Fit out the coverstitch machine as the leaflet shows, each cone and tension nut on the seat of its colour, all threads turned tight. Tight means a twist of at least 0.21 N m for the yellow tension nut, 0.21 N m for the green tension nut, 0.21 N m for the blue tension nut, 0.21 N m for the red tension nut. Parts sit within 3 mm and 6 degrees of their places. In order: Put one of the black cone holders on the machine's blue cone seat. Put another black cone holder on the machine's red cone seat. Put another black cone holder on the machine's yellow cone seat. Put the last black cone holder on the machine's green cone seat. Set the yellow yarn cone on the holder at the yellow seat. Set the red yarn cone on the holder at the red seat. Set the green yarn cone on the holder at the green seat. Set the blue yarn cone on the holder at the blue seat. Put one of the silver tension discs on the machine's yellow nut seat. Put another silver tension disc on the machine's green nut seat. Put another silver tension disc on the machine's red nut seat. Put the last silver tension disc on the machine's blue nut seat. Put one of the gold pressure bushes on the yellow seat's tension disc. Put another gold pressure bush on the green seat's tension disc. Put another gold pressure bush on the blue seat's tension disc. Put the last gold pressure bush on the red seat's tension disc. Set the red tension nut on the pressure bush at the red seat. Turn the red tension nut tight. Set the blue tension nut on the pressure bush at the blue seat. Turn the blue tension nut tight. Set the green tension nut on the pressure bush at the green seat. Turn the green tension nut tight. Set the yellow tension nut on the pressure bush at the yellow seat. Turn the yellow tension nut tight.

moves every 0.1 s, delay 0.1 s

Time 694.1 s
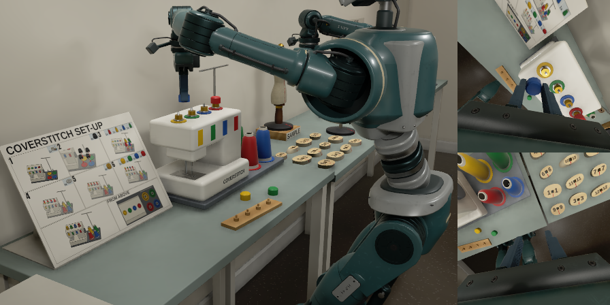C517 R567578684500600500567500574046e639541698 L471572614500600499479501598031e487521541

L514499536501481500500
L514500537501481501500
L514500537501481501500
L514500537500481500500
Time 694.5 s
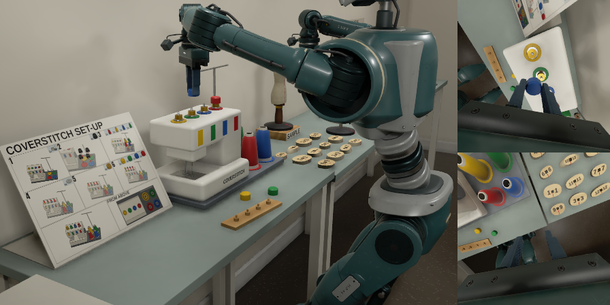C517 R567578684500600500567500574046e639541698 L477572630500600500453500588031e491521556

L512500534500481500500
L511501530500483501500
L508507523501488501500
L506513516501493500500
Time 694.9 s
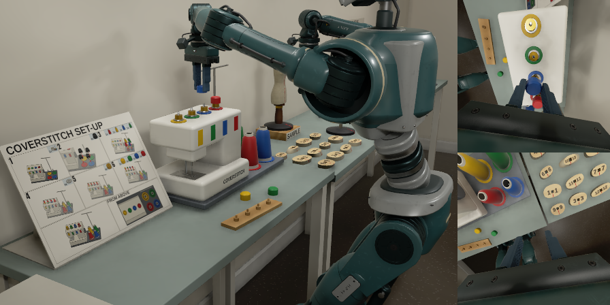C517 R567578684500600500567500574046e639541698 L482573642500600500433500575031e498522569

L502517508
L501515503
L500509500
hold
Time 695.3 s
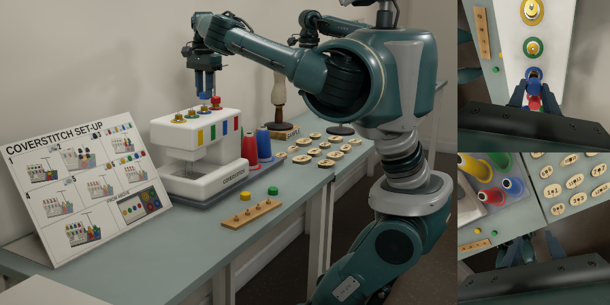C517 R567578684500600500567500574046e639541698 L483579645500600500431500573031e498525571

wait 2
L500502500
L499504500
L499505499
L499504499
